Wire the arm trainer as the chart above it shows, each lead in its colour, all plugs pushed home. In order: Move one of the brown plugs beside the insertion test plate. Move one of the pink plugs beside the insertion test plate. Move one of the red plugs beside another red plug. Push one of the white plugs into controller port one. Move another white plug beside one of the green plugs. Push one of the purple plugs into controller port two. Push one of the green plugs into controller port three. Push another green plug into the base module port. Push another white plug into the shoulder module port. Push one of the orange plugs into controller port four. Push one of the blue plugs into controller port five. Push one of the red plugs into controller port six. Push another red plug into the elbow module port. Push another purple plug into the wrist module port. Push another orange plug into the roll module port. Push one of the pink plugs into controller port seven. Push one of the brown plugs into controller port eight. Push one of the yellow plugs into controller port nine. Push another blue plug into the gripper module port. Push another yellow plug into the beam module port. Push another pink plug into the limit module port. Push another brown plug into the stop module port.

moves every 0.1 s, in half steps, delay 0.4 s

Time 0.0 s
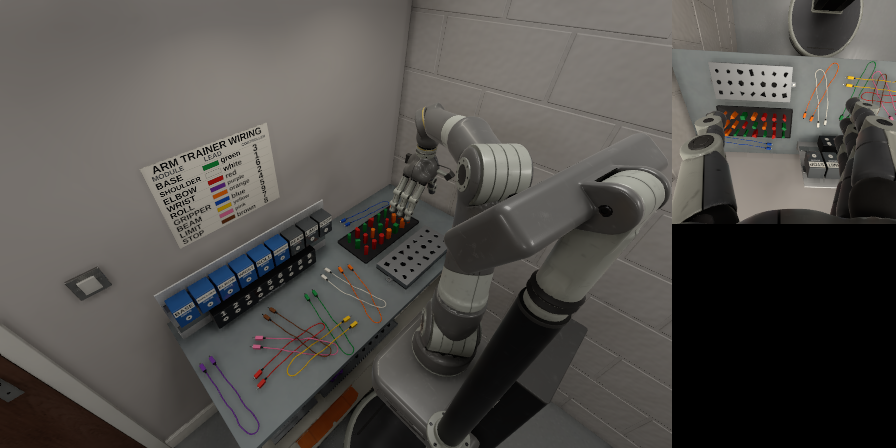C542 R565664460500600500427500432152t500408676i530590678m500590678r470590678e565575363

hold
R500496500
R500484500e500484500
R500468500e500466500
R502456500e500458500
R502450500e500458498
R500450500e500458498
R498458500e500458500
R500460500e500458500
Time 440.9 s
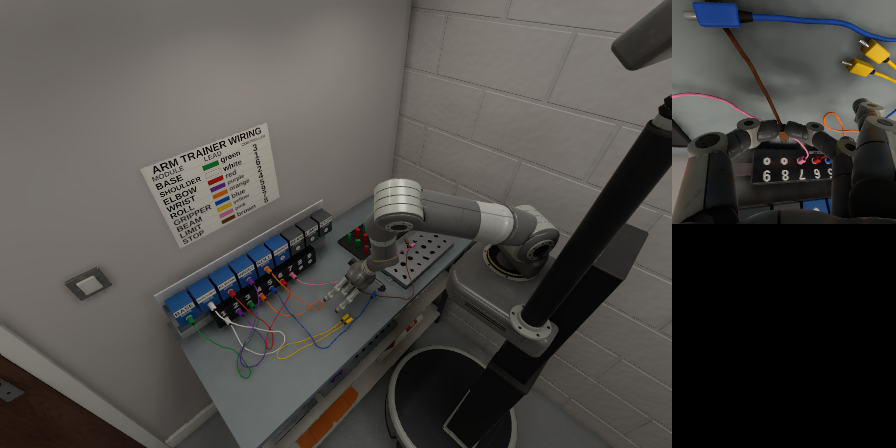C542 R504755439454587518449491415005t500483659i530598675m500511661r470596676e531607383

R504542498
R502536500
R500528500t500510494e493532491
R500522498t500512493i500497502m500481488r500501500e496526484
R499516494t500514492i500496503m500478485e499518476
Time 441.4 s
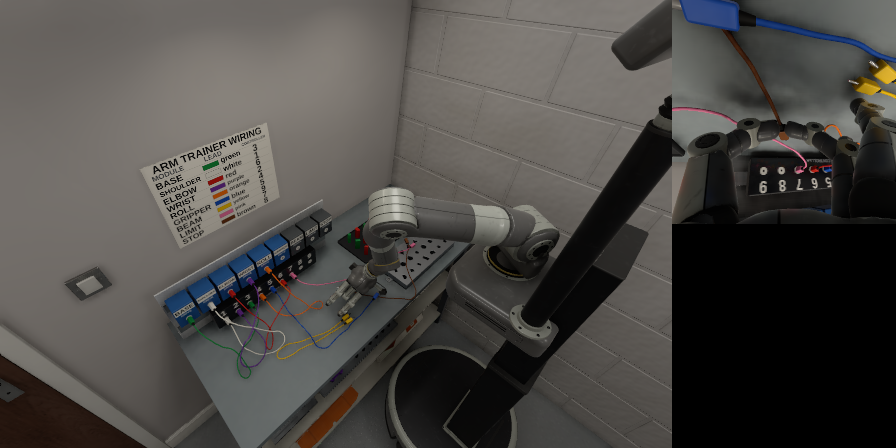C542 R505762438452586516452490413005t500483659i530594676m500511661r470594677e529613383

Rt500515491m500476483e500514468
Rt500517489i500495503m500473480
Rt500512493i500497502m500481488
Rt500503499i500499500m500495498
Rt500499500i500500499m500501500
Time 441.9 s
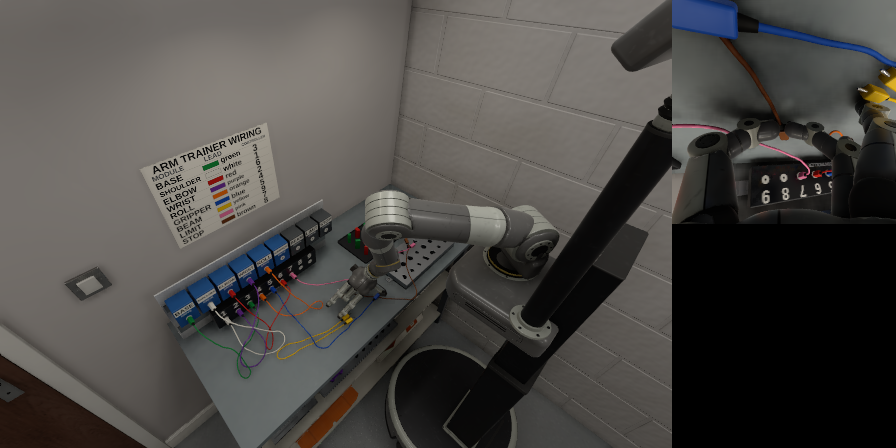C542 R505766439451586513452486413005t500483659i530600674m500511661r470595677e527618387

Rt500497500m500503500
Rt500496500m500504500
Rt500494500m500507500r500504498
Rt500492499i500511494m500511499r500516491
Rt500495499i500519489m500509499r500521487
Ri500519488m500505499r500520486
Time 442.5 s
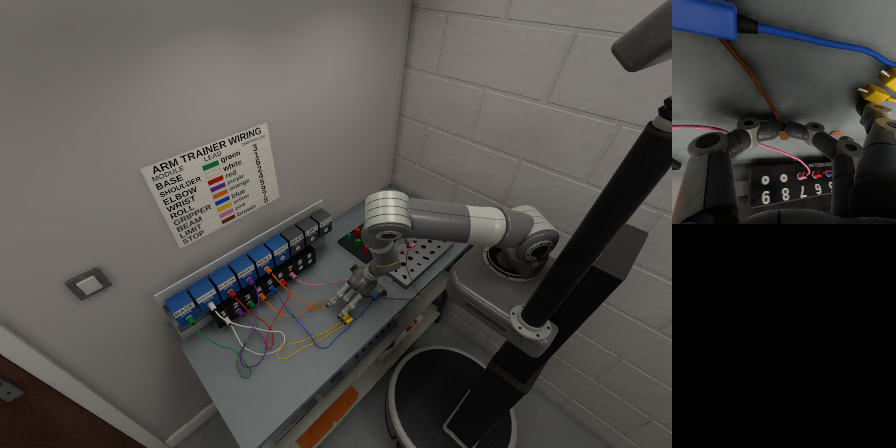C542 R505766439451586513452486413006t500482659i530601672m500512661r470595677e527618387

Ri500512491r500514489
Ri500508493r500509493
Ri500503497r500505496
Rt500500501
Rr500501499
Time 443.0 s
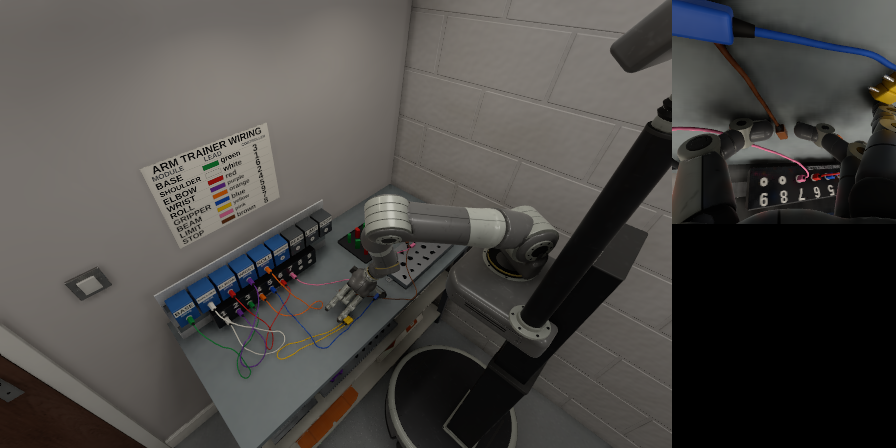C542 R505767438452586515453489413025t500475657i530619662m500523660r470615665e527619384

hold
hold
R498502502500496500500
R492502503500488500500
R489502505500480500500
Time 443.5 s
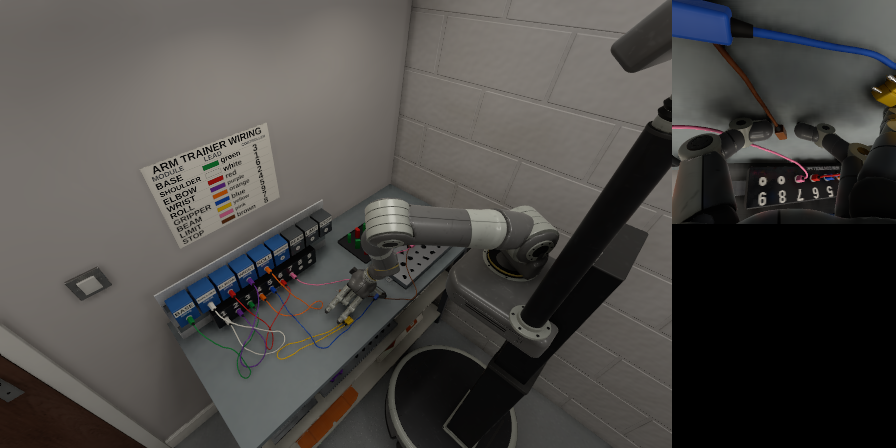C542 R505767438452586516453490412025t500474658i530625657m500523660r470624657e527620382

R487502506500478500500
R489502505500480500500
hold
hold
R500502500
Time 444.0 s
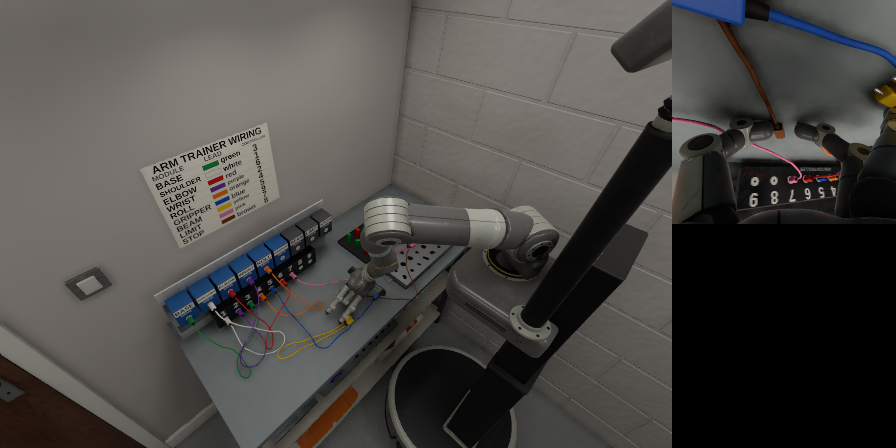C542 R504767439451586512462491408025t500475658i530625657m500523660r470625657e527620384

hold
R496504502
R492506505t500499501
R492506505
R493508507
R492508505
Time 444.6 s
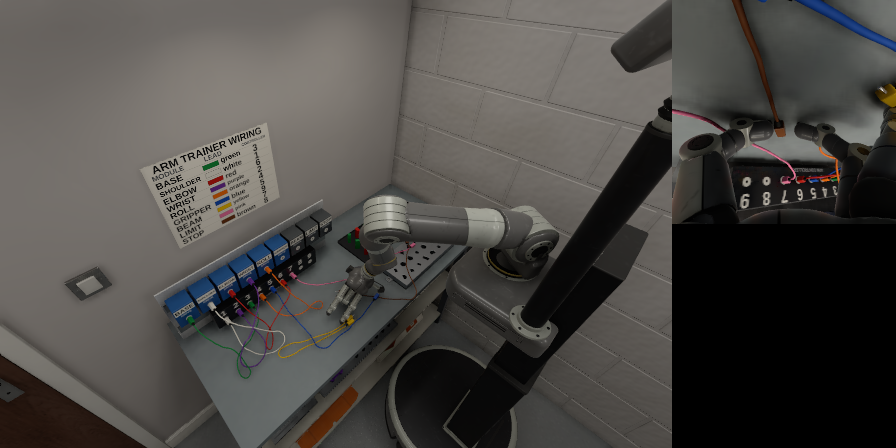C542 R502767439450586508468491406025t500475658i530625657m500523660r470625657e526621387

Rt500497503
Rt500496504
hold
Rt500499503m500496500
R498510500t500502502m500495500
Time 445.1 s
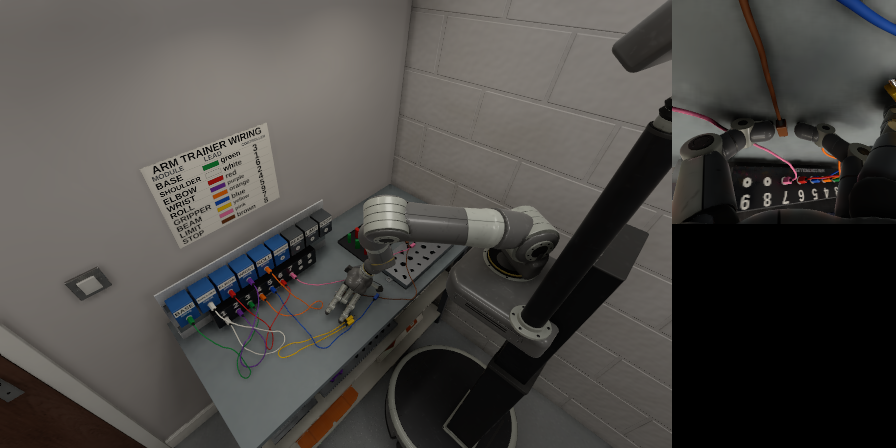C542 R501767440451586509468491406023t500477656i530625657m500523660r470625657e526621387

R500514500t500503502m500495500
R500516498498498500500t500502502m500495500
Rt500501502m500495500
Rm500495500
Rt500496503m500495500
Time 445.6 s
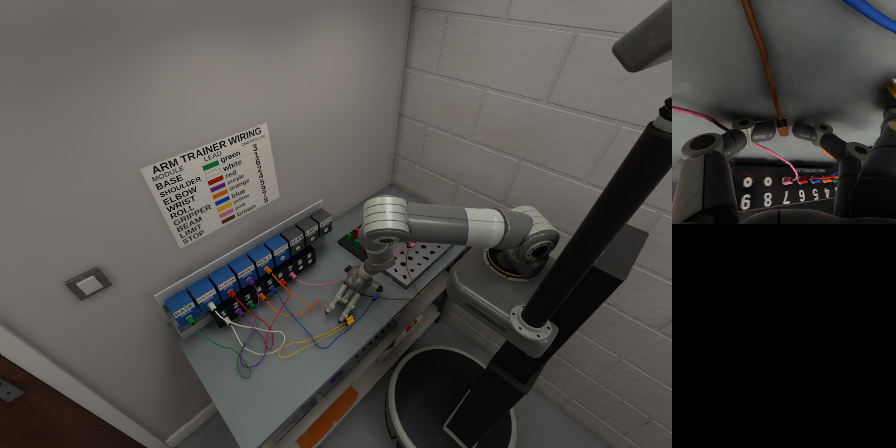C542 R501768441450586509468492406018t500478656i530625657m500520660r470625657e526621387

Rt500499502i500499501m500496498
Rt500506498i500495505m500486491r500494505
Rt500513495i500493506m500477485r500493506
Rt500515494m500476483r500492506
Rt500516494i500493506m500475483r500492506
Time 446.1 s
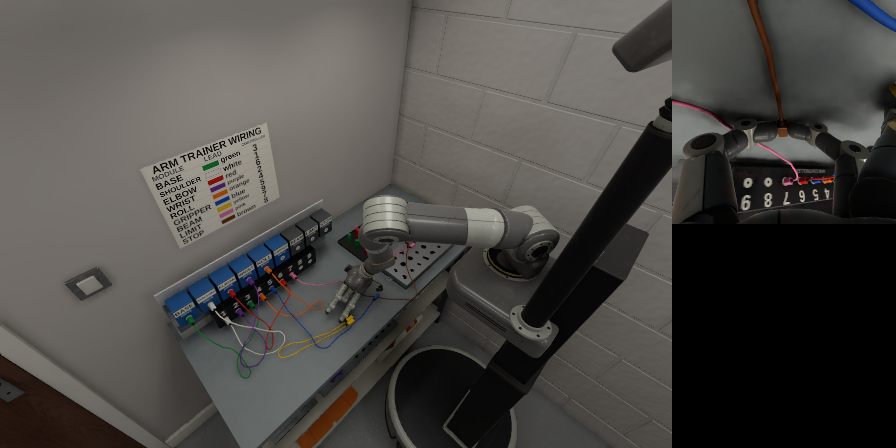C542 R501768441451586509469492405011t500480655i530625656m500514660r470625657e526622388

Ri500493506m500474483r500492506
Rr500492505
Ri500493506r500492505
Ri500493506m500474482r500492505
R498512496r500492505
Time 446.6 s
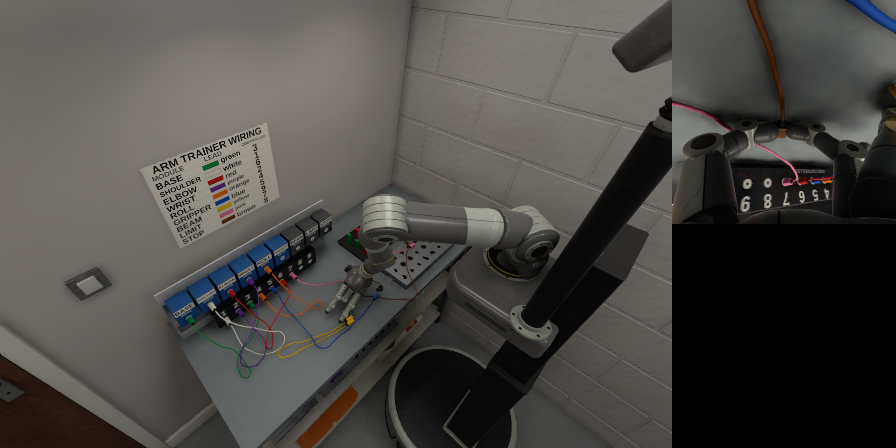C542 R501768441450587508469491405007t500482654i530624658m500512659r470614665e526622389

R498502496i500492506r500492504
R500490496i500492507r500493503
R500474500i500492506r500494503
R500460502i500492506m500473481
R500454500t500512494i500492506m500477484r500496502
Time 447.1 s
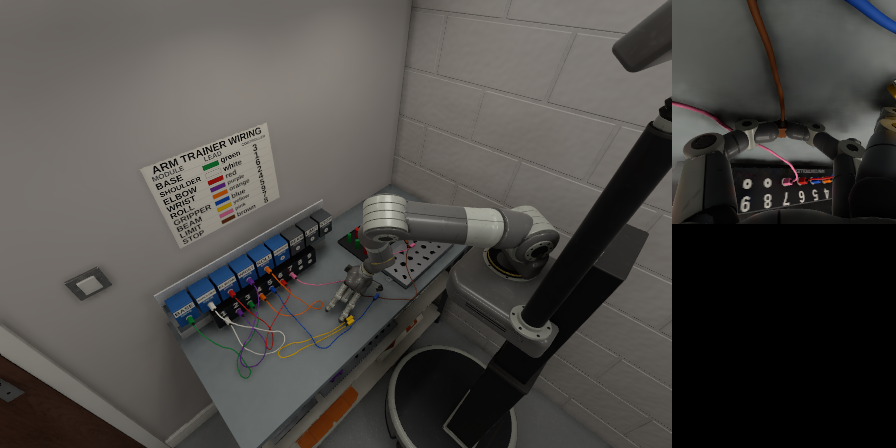C542 R501768441451587507469490405006t500482655i530622659m500512659r470602673e526621389

R500460500t500509496i500492505m500482488r500494502
R500476500t500506498i500492505m500487492
Rt500505498r500499501
Rt500506498i500494503r500502499
hold
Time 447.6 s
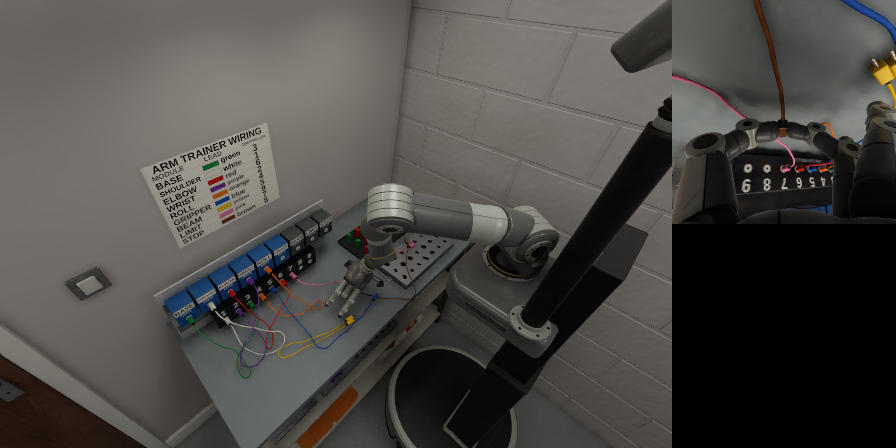C542 R501759440450586508469491405006t500482655i530611668m500512660r470594677e528614388

R500498500
R502486500i500496502r500502499e503490494
R506470499e511474491
R512446499498502498500e524446495
R516426498497502494500
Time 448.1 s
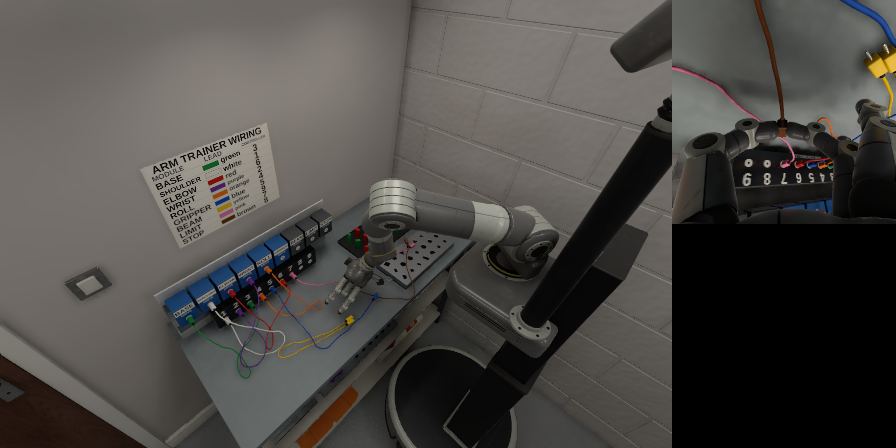C542 R501757440450586508469491405007t500481656i530600674m500512660r470592677e529610388

R512410499493506495500t500508496i500498500m500485491r500501500
R508404501490510497500t500510495m500482489
R503402506486512502500t500512494i500498500m500480487
R495404509483514508500t500513493m500477484e572410536
R474426517481518512500t500515492m500475482e551442539
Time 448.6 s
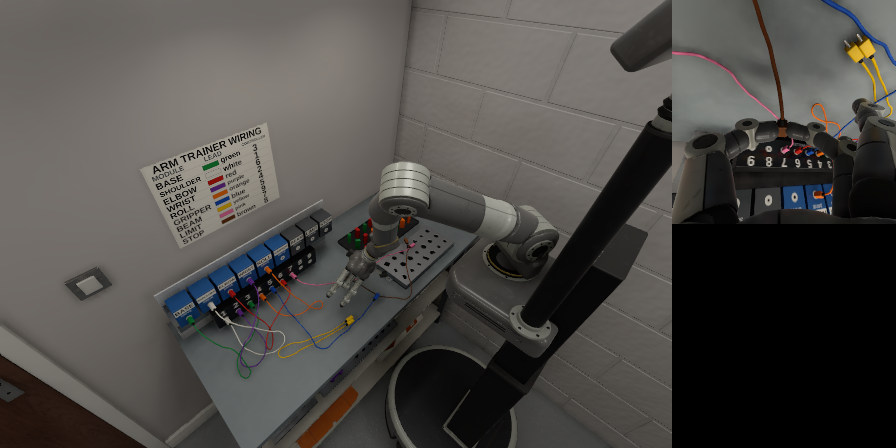C542 R503743440452588507467490406007t500481656i530597676m500512660r470594676e535599387

R452456523480520516500t500515491m500473481e519478544
R439502527480520518500t500514492i500500501m500475482
R435542527482522520500
R436564525486524518500t500515491m500473481
R436568523490524515500i500499500
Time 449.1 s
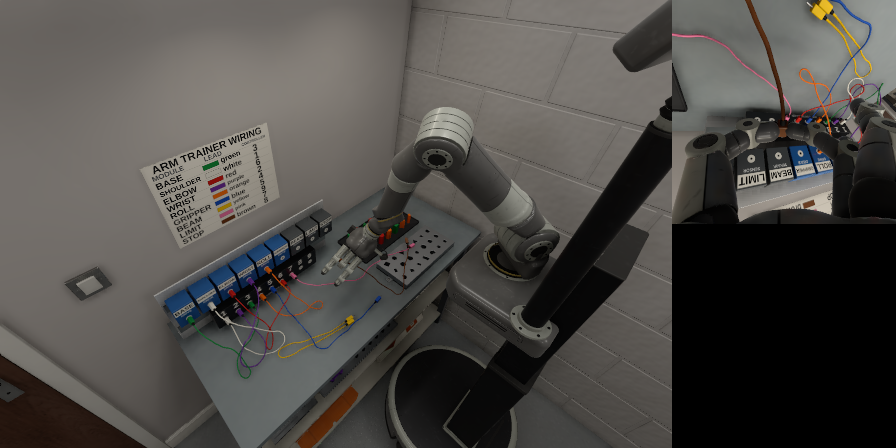C542 R500720442447585502456474414006t500482656i530594676m500512660r470595676e552575395

R434570521493522511500
R436572519496520504500e451580497
R438568519500518498500
R444562518503512494500
R458548517503508494500
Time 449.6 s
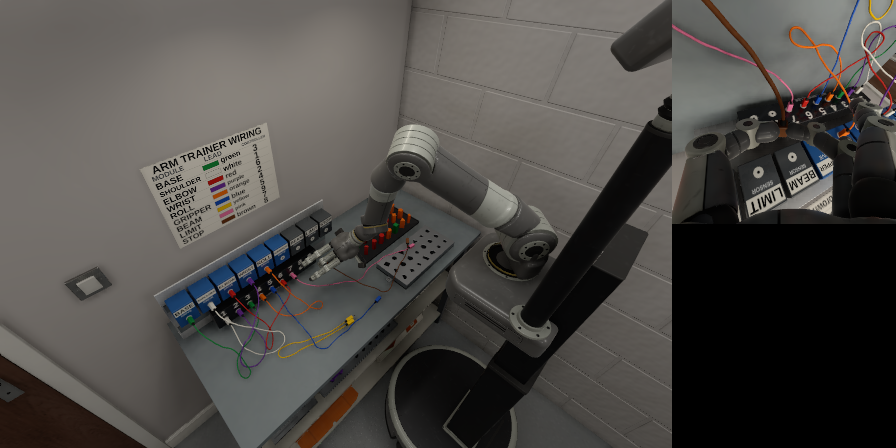C542 R482733449435576503444456430006t500482656i530594677m500512660r470595676e541588406

R473532513
R485514506
Rt500514492m500475483
Rt500512493m500477485r500499500
R502500502t500509495i500497502m500482489r500496501
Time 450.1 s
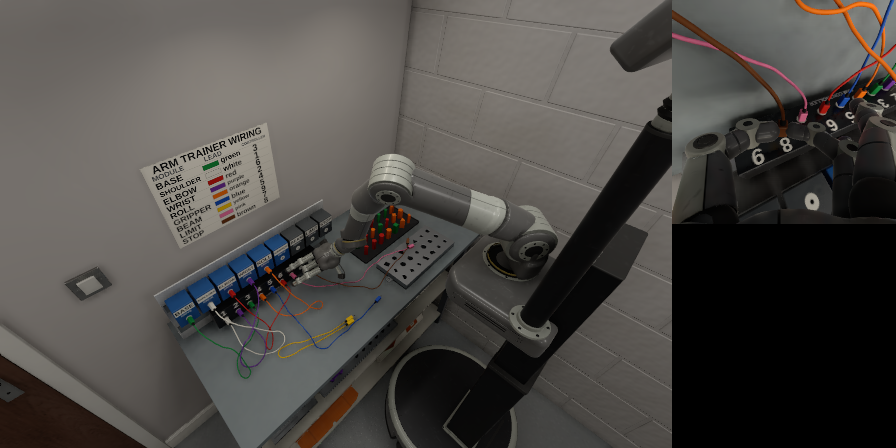C542 R467749455438578511435457438006t500482656i530594676m500512660r470594676e531606406

Rt500506497i500496502m500487493r500496502
Ri500498501m500488493r500499501
Ri500502499r500502500
Ri500517491r500516492
Ri500517491r500517491
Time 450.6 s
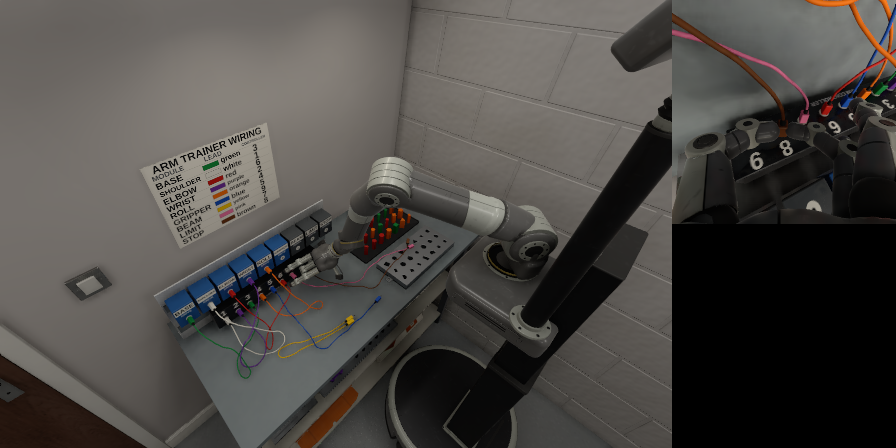C542 R466750455438578511435457438006t500482656i530593677m500512660r470592677e530608406

Ri500517490r500517490
Ri500516489r500516489
Ri500515489r500516488
Ri500512491r500513489
Ri500508493r500508493
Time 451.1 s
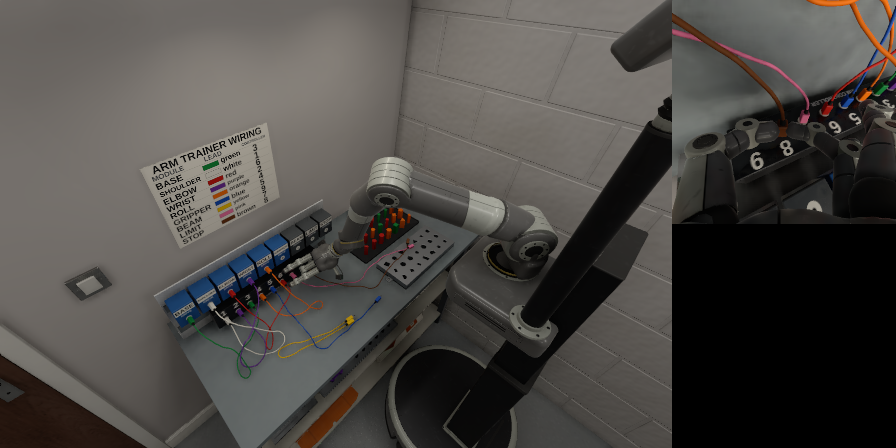C542 R466750455438578511435457438007t500482656i530606670m500512660r470606671e530608406

hold
hold
R494510503
R487520507498502498500
R483524512
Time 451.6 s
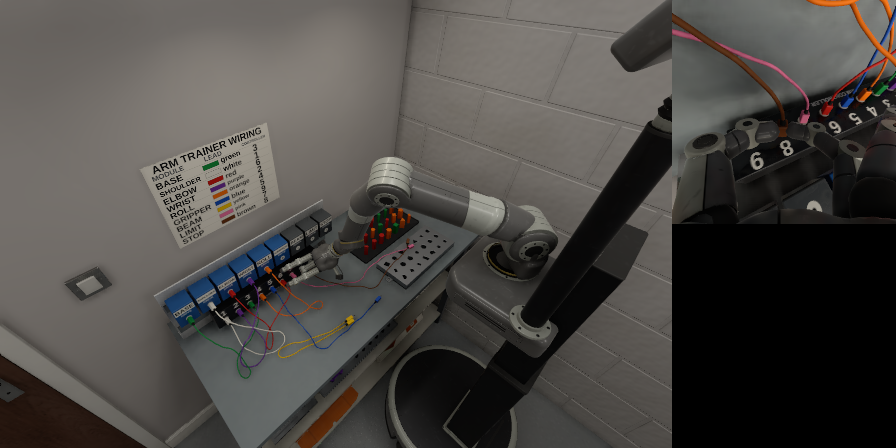C542 R466750455438578511435457438007t500482656i530625657m500512660r470625656e530608406

R483520514500502498500
R485512512
R487506511
R491502511
R493500509
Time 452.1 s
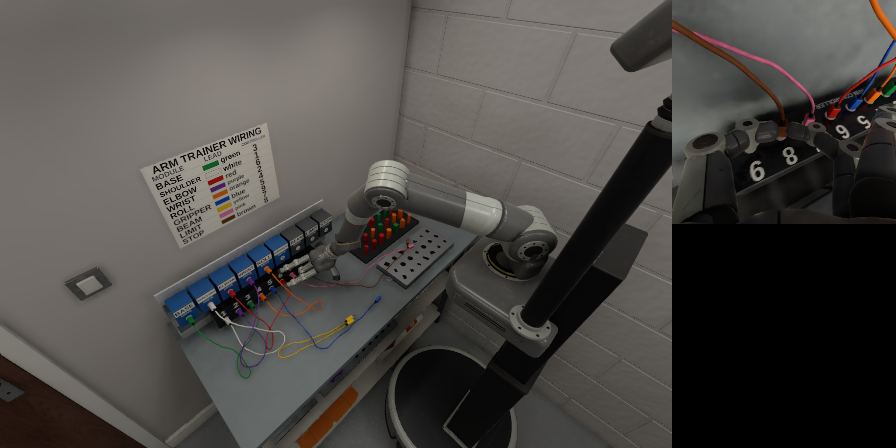C542 R463754457439579511433458439007t500482656i530621660m500512660r470626655e529612408

R493498507
hold
hold
hold
R498500502
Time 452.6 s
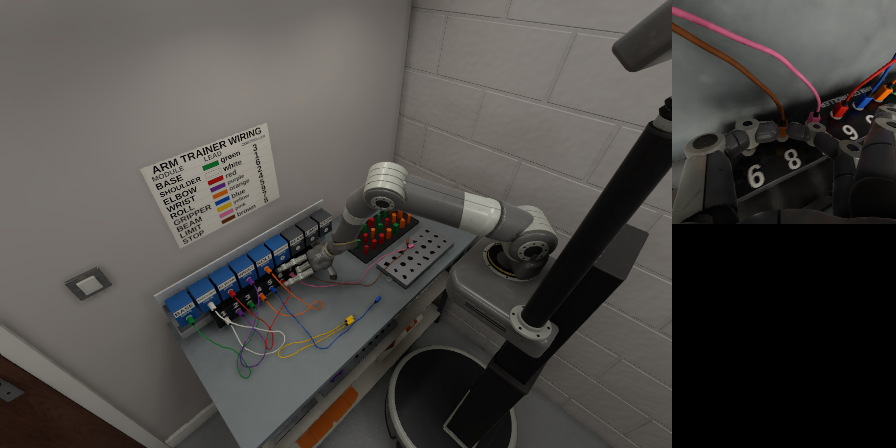C542 R461755459440579512433458439007t500482656i530621660m500512660r470626655e529614411

hold
Rt500500502i500503497m500497499r500498502
Rt500504500i500501499m500491496r500495505
R498502502t500509497i500497502m500484491r500493506
R496502500t500514493i500495504m500477485r500493506
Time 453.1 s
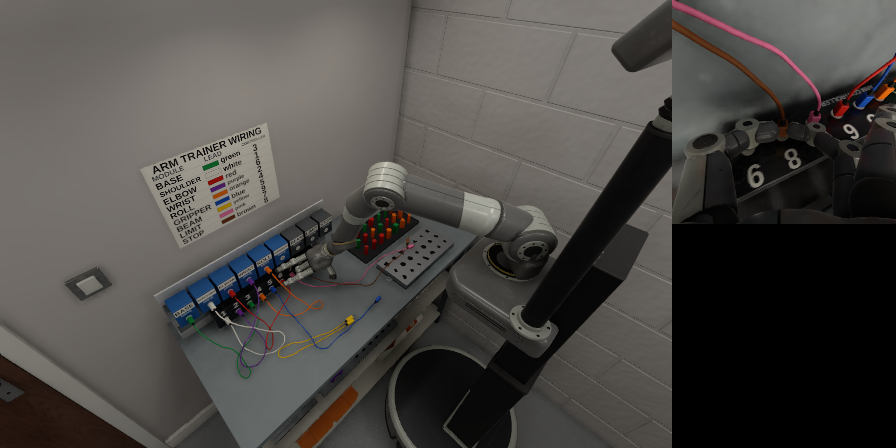C542 R461755460440579512433458439007t500482656i530621660m500512660r470626655e529614411

Rt500516491i500494505m500474482r500492506
Rt500517490i500496503m500472480r500492506
R498500502t500516491i500497502r500492506
R496500504i500497502r500492505
R495500507i500497502r500492505
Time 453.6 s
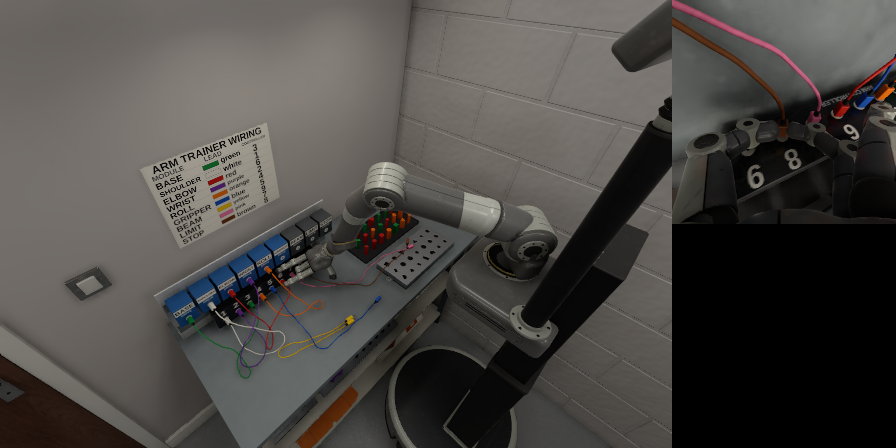C542 R461755460440579512433458439006t500483656i530613666m500512660r470619662e528615411

R491500509
R487502513i500497502r500492505
R486502516
R482502518
R480502520e499508510
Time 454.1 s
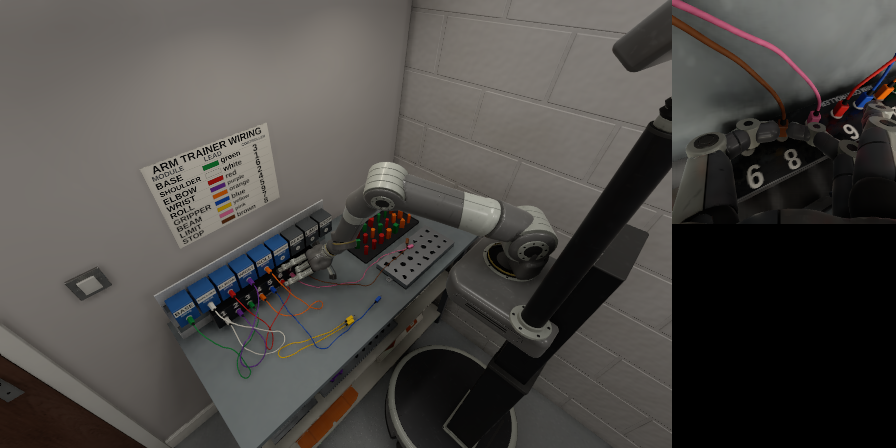C542 R461755460440579512433458439006t500483656i530609670m500512660r470612667e528615411

R480502518500500498500e499508508
Rr500492505
hold
R489502509
R494502505
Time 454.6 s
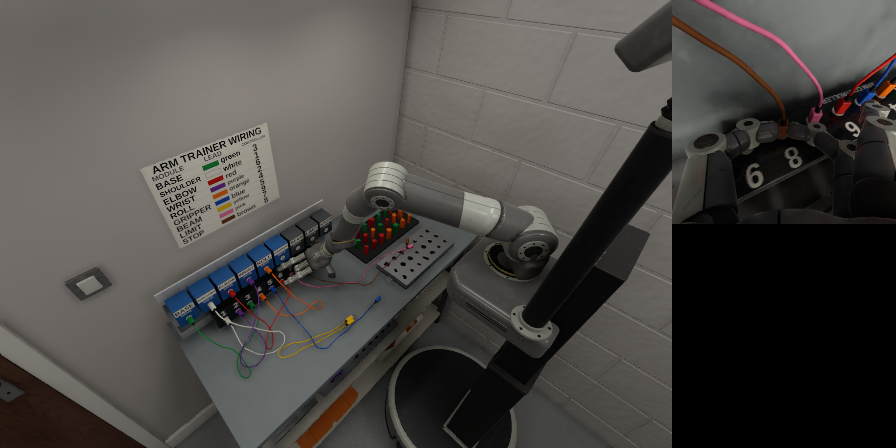C542 R459755461439579511434457439006t500483656i530606671m500513660r470611668e529615413

R494502505
hold
hold
R496502504t500508496m500484491r500496503
R500500502500500500500t500499500m500499500r500500501
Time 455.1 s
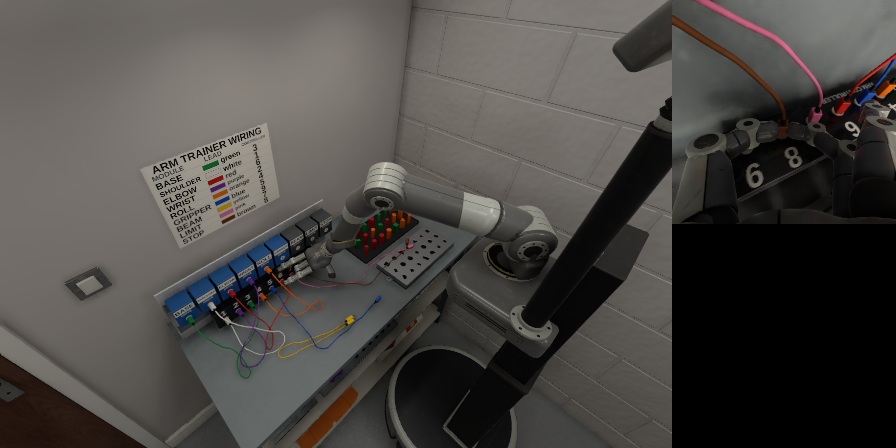C542 R460755461439578511434457439006t500483656i530606671m500512660r470610668e528615412

R500500500t500498500m500501500r500499500
Rt500497500m500502500
Rt500497500m500503500r500499500
Rt500497500m500504500
R502502498502500502500t500497500
R504502496506498503500t500499500
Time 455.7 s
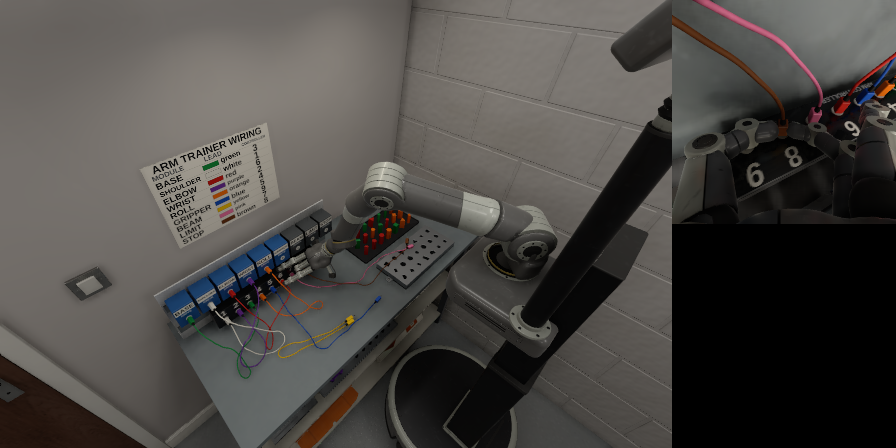C542 R460755461439578511434457439009t500481656i530606671m500514660r470611668e528615412

Rt500501500
R500500498502500500500
hold
hold
R500500498t500504502i500519485m500495500r500514490
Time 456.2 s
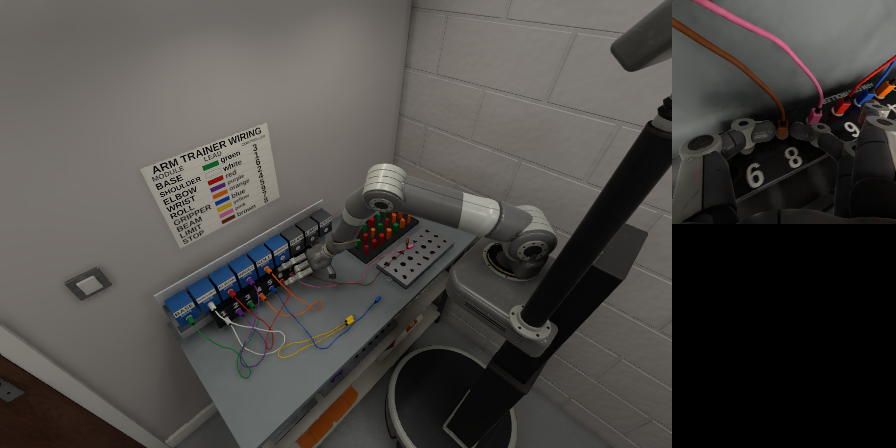C542 R460755461438577512435457437017t500477656i530606671m500518660r470611667e528616410

R498500498
R498500498t500499502m500495500
Rt500498500m500495499
Rt500503498i500501499m500495497
Rt500511494i500495505m500486491r500498501
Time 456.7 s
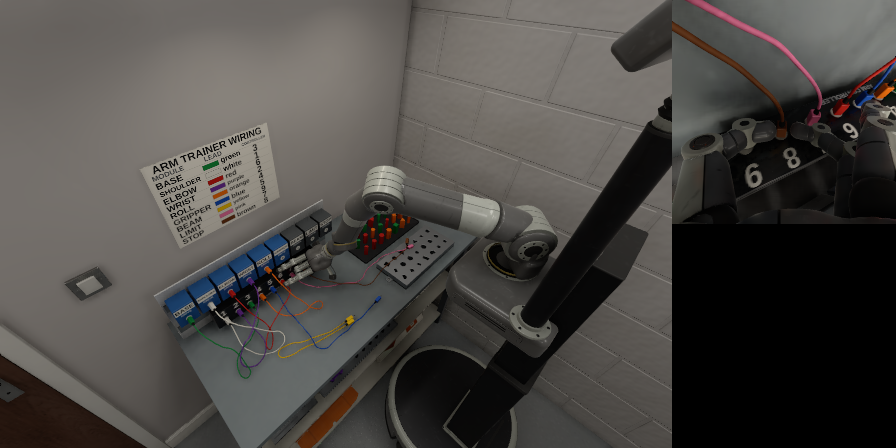C542 R460755460438577513435458437015t500479657i530610669m500517660r470615665e528616409

Rt500518490i500493506m500478484r500495504
Rt500519489i500493506m500475482r500492507
Rt500518490i500492506m500474483r500494505
Ri500492506r500495504
Ri500492506r500495503
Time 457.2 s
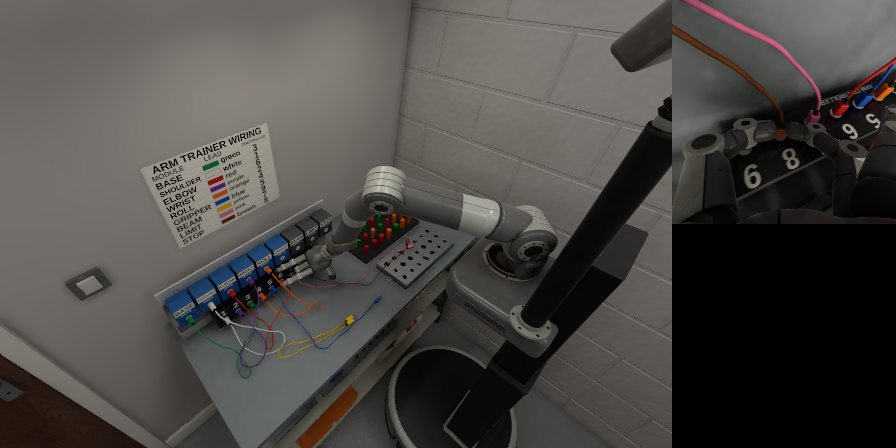C542 R460755460438577513435458437008t500480657i530624658m500511659r470622659e528616409

Ri500492505m500474482r500496503
Ri500493505r500496503
Ri500495503r500494504
Ri500496502r500496503
Ri500500499
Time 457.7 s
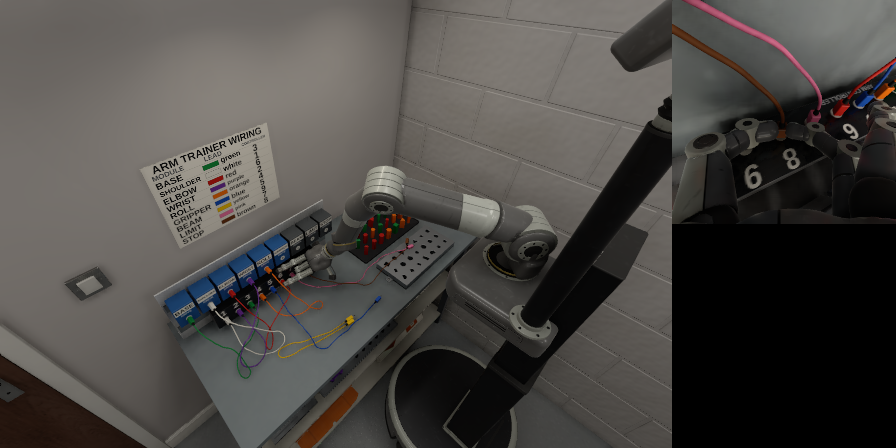C542 R460755460438577513435458437006t500482657i530612668m500511659r470612667e528616409

R500500500i500498501
R502500502i500495502
hold
hold
Ri500495502
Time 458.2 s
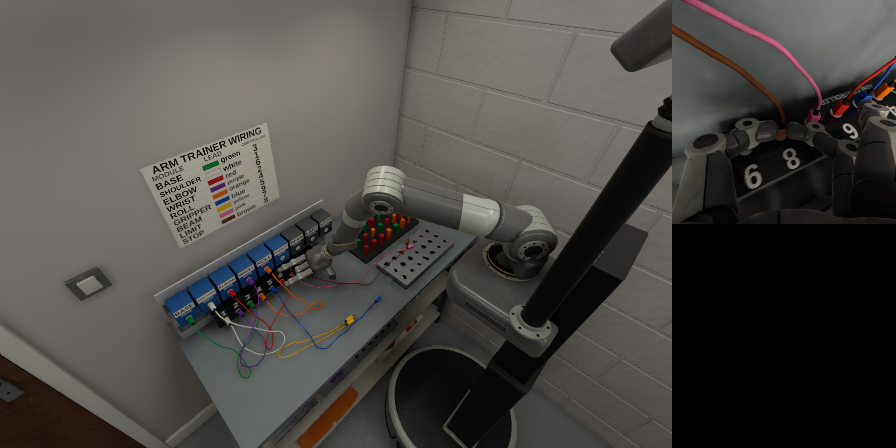C542 R460755460437577513435457437006t500482657i530603673m500511659r470612668e528616409

hold
R502500502
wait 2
R502500504
R500500504
R497500506
R495500509
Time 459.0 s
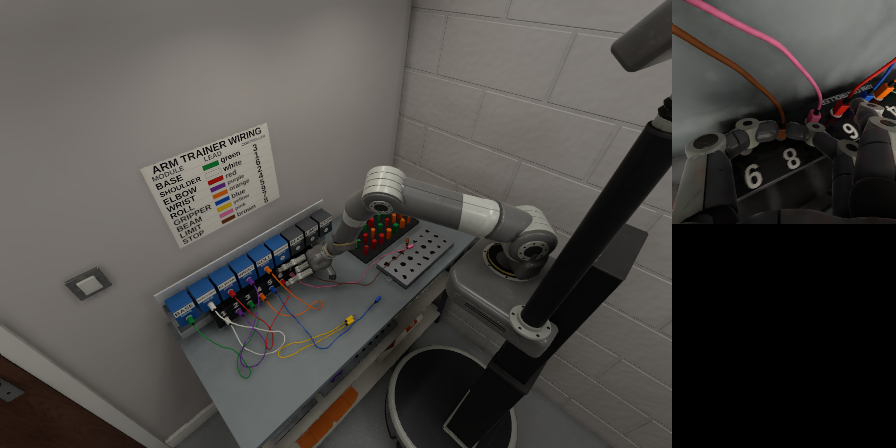C542 R460755460437577513435457437006t500482657i530594676m500511659r470612668e528616410

R493500511
R489500513
R488500515
R486500518
hold
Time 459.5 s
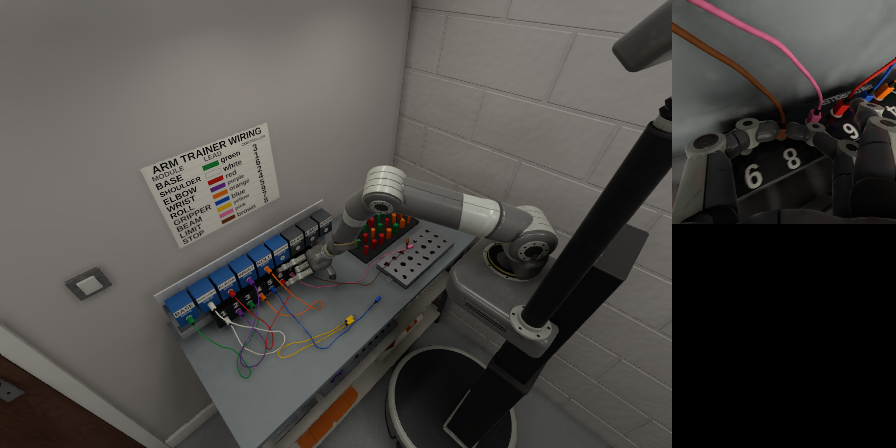C542 R460755460437577512435458437006t500482657i530594676m500511659r470612668e528616410

R488500515
R491498511
R497498506
R499498506
hold
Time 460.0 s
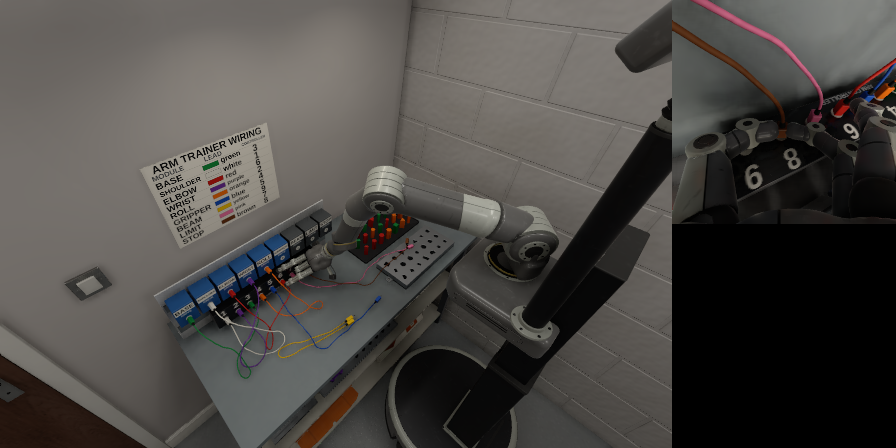C542 R460756461437577512435457437006t500482657i530594676m500511659r470612667e528617411

hold
Rt500516491m500475483
Rt500507496m500488493r500498501
Rt500499500m500499500r500499500
Rt500498500m500501500r500500501
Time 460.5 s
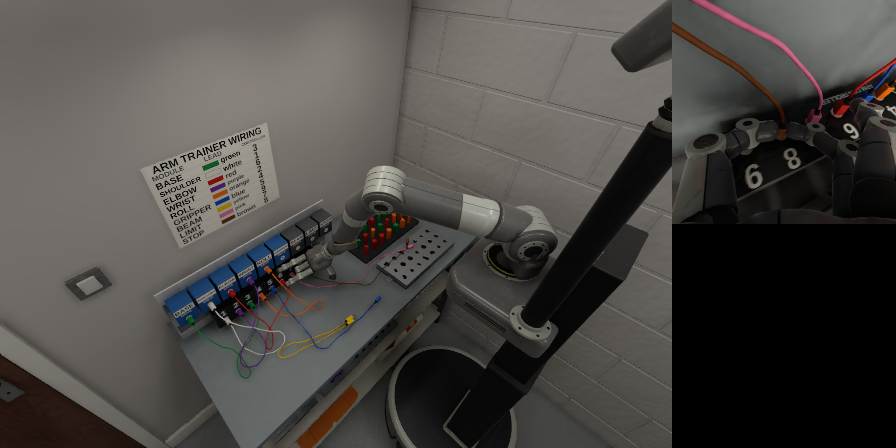C542 R460755460437577513435458437006t500482657i530594676m500511660r470612667e528616410

R497500506t500497500m500502500r500502499
Rt500496500m500503500r500503498
Rt500492500i500511494m500510499r500503497
Rt500495500i500517491m500511499r500506495
Rt500498501i500517490m500507500r500512490
Ri500515490m500502501r500510492
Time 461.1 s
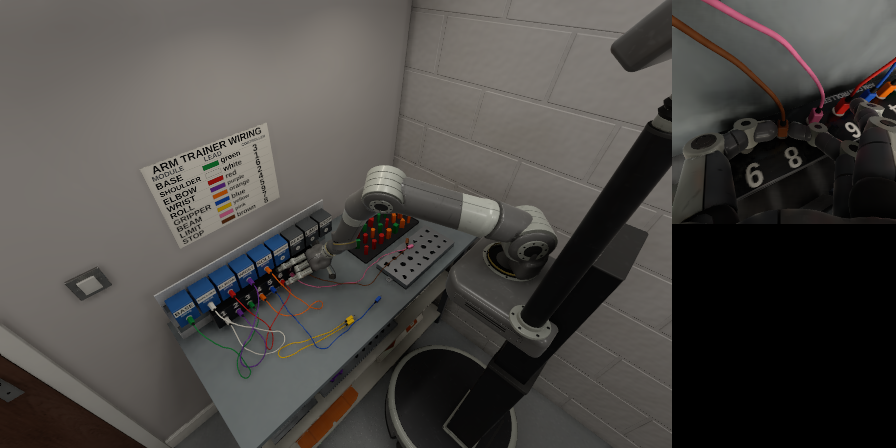C542 R459755461438577513435458437012t500479657i530594676m500515660r470614666e528616410

Ri500513491r500507494
Ri500510493m500499500
Ri500506495
R508496495r500501499
R517490488
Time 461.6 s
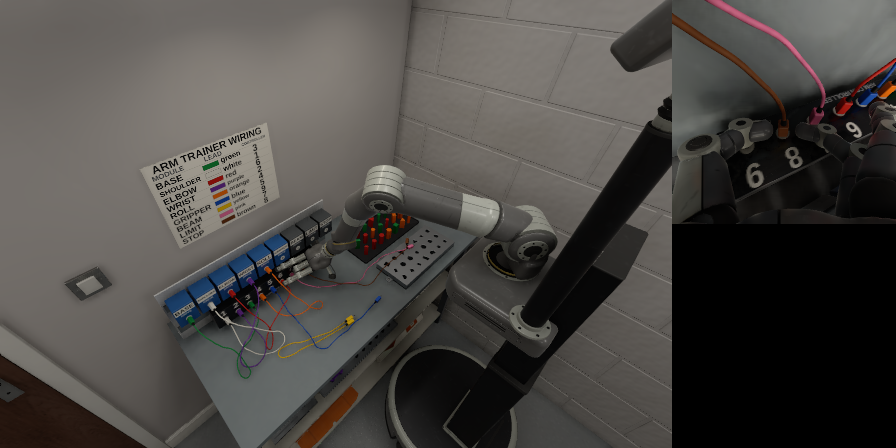C542 R459755461438577513435458437027t500474658i530616664m500524660r470623659e528616410

R529478485i500503497
R538468484i500504496
R546456481502504500500r500502498
R556446476502508498500e521440453
R564446463503514494500i500503497
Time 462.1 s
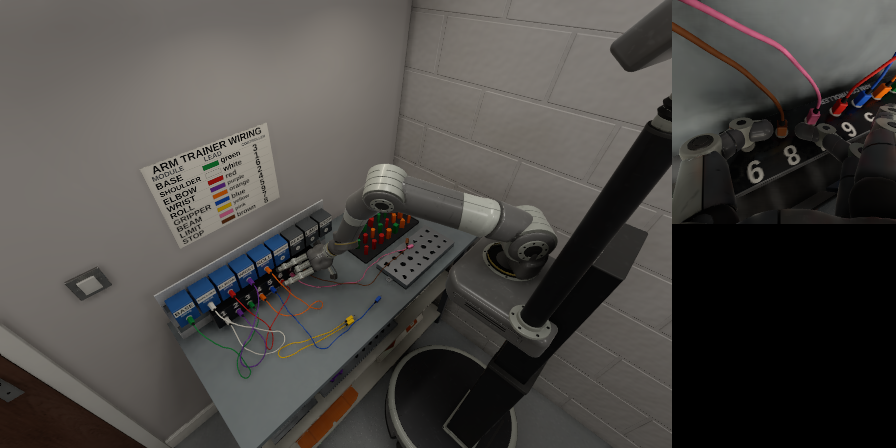C542 R462754460438577513435458437026t500474658i530621660m500524660r470623658e528615409

R571452450507524489500
R574460442509530487500
R576466437509534487500
R576474441506536485500i500503497
R576482445506534485500
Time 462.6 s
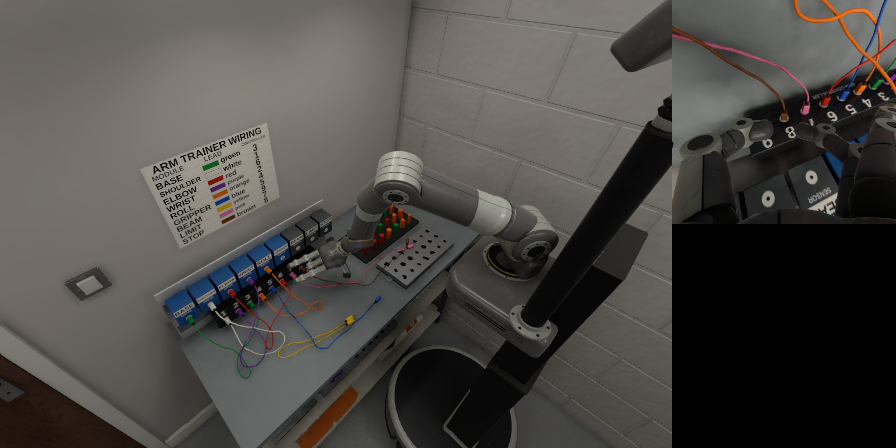C542 R477741452441578520429461442026t500474658i530621660m500524660r470623659e533600399

R575488449506534485500
R573494450506536483500i500503497
R573498448504536483500
R575502449502534484500i500503497
R577506449502534484500i500503497
